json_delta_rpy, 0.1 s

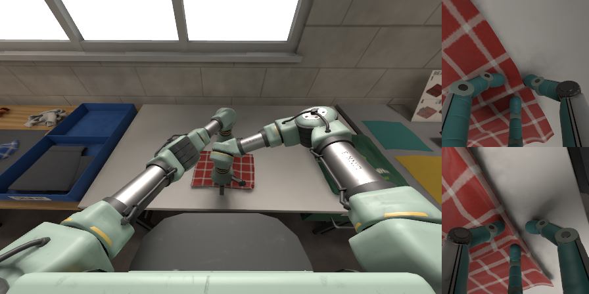R 414 -7 835, 0 0 -100, -46 89 0, 35, tips 0 -25 146, 22 12 147, -22 13 146. L 610 -21 836, 0 0 -100, 100 -6 0, 34, tips 0 23 147, 23 -13 146, -22 -12 146. Base. Head 0 49. Camera 104 -1 1462, 66 0 -75, 0 -100 0

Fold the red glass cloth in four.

{"right": {"position": {"x": 0.8, "y": 0.0, "z": 0.0}, "grip": 0.20, "thumb": {"thumb_x": 0.0, "thumb_y": 1.3, "thumb_z": 0.5}, "index": {"index_x": -1.2, "index_y": -0.9, "index_z": 0.0}, "middle": {"middle_x": 1.2, "middle_y": -0.9, "middle_z": 0.4}}, "left": {"position": {"x": -0.7, "y": 0.3, "z": -0.1}, "grip": 0.18, "thumb": {"thumb_x": 0.0, "thumb_y": -1.7, "thumb_z": 0.0}, "index": {"index_x": -1.1, "index_y": 0.6, "index_z": -0.1}, "middle": {"middle_x": 1.3, "middle_y": 0.8, "middle_z": -0.1}}}
